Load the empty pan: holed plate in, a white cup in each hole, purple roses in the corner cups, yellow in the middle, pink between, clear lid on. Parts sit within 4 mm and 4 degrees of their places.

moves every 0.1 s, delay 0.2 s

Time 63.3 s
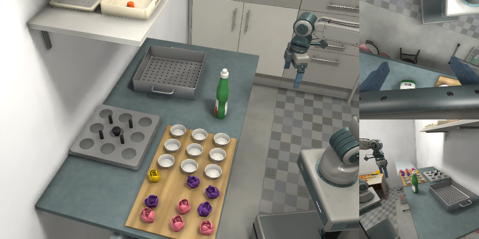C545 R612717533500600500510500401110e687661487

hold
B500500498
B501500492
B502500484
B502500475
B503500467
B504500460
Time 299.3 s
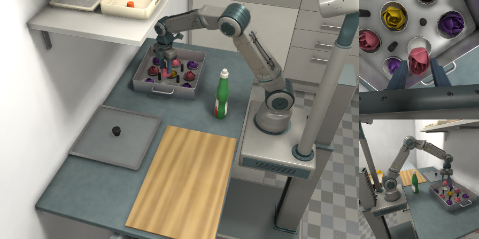C545 R485752591500600500571500429040e551659544

R500526499
R500534499
R500535499
R500531499
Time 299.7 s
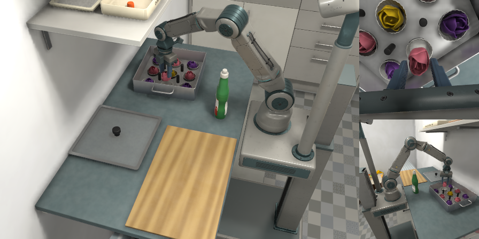C545 R485760590500600500570500429040e549661544

R500523500
R500513501
R500506500500500500516e496503498
R500502500e497501497
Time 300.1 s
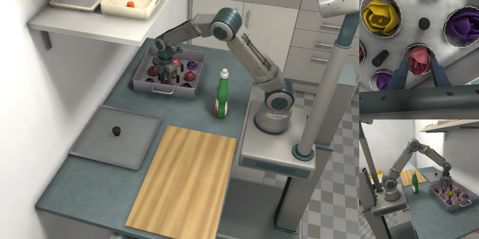C545 R485772590500600500570500429040e545664546

hold
hold
R500497500
R500484499
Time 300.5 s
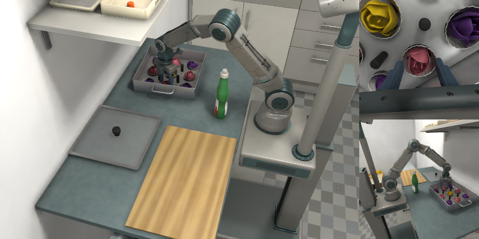C545 R485773590500600500570500429056e543665545

R499471498500501500500
R494465488500505500500
R486468476500509500500
R478481465500513500500
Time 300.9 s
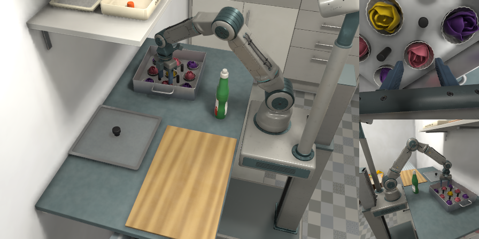C545 R485765590500600500569500428056e546663545

R473494459500516500500
R471500456500518500500
R471500455500518500500e487510475
R472500456500518500500e487512475
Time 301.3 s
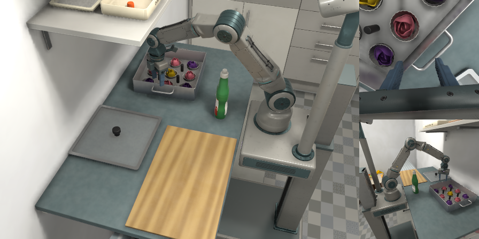C545 R475758574500600500553500415056e546662537

R472500456499518500500e487513476
R472500456499518501500
R472500455500518501500
R472501456500518500500
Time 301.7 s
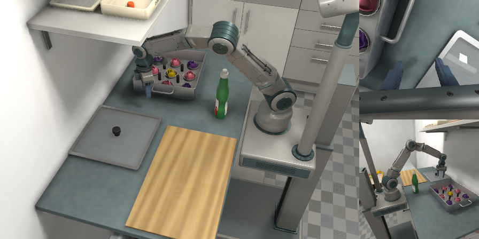C545 R463758555500600500529500404056e541667527

R471502456499517500500
R471503456499517500500
R472503455500518500500
R472503455500518501500
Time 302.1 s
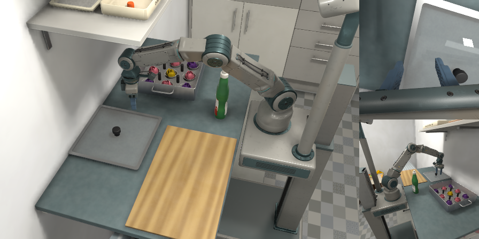C545 R451758536500600500503500400056e534674518

R473504457500517501500
R476504462500513500500
R480504469500508500500
R488502482499504501500
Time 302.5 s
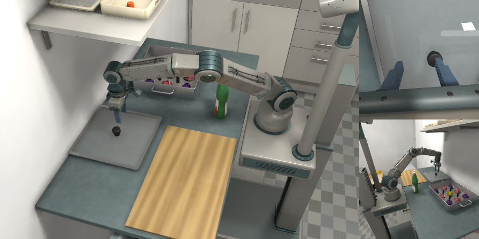C545 R439760517500600501478501402056e527686510

hold
hold
R500500501500500500500
hold
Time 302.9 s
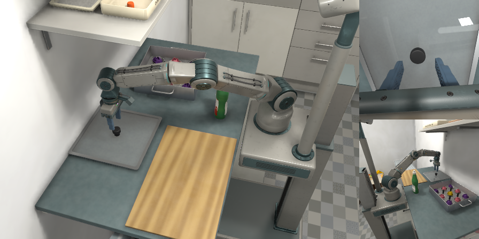C545 R435761511500600500473500404056e523693509

hold
hold
hold
R499516501e498507496
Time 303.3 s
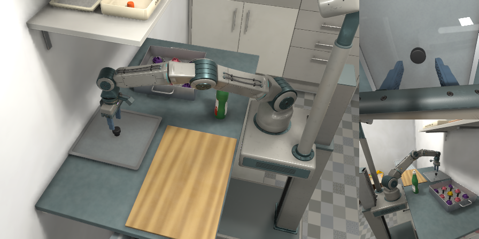C545 R435761511500600500473500404056e523693509

R498532503e495513495
R498536503
R499528501
R500518500
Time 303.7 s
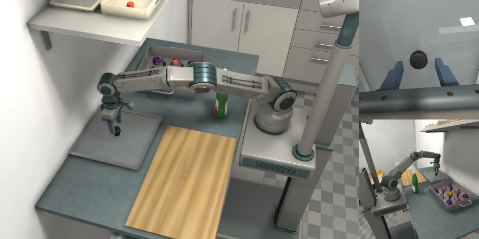C545 R435770512500600500473500404056e522696508

R500509500
hold
hold
hold
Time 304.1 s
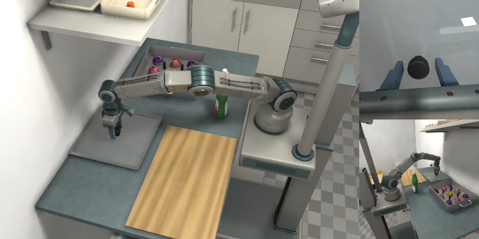C545 R435776512500600500472500404056e521699507

R500500500500500500460
R500500500500500500460
R500500500500500500460
hold
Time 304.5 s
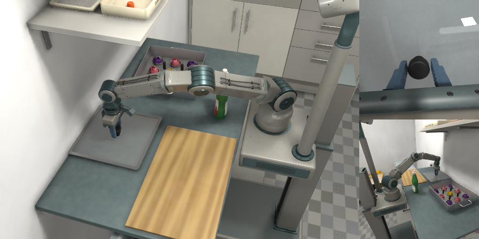C545 R435776512500600500473500404034e521699507

R500493500
R500480500
R501463501
R502449502
R509450511
